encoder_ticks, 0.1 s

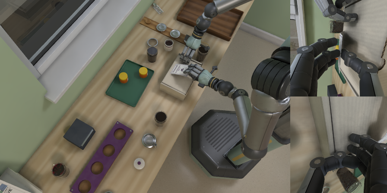R joints 71 10 -111 67 -39 14 38, 513 77 86, -12 49 -86, -32 80 51, 0, tips 0 21 108, 23 29 146, 0 25 147, -23 23 147. L joints -27 14 -40 108 50 -5 7, 425 155 135, 94 13 -32, -30 -10 -95, 0, tips 0 10 145, 23 -11 146, 0 -3 143, -23 -11 147. Torso joints 871. Base. Camera 57 777 1288, 32 -27 -91, -65 -76 0
2852,2163,786,2805,1604,2206,2478,0,0,21,108,23,29,146,0,25,147,-23,23,147,1739,2209,1588,3280,2616,1987,2131,0,0,10,145,23,-11,146,0,-3,143,-23,-11,147,871,0,0,2048

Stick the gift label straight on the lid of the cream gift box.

2850,2159,784,2801,1602,2205,2480,0,0,21,108,23,28,146,0,25,147,-23,24,147,1735,2207,1595,3288,2604,1939,2134,0,0,3,142,23,-11,146,0,6,138,-23,-11,147,871,0,0,2048
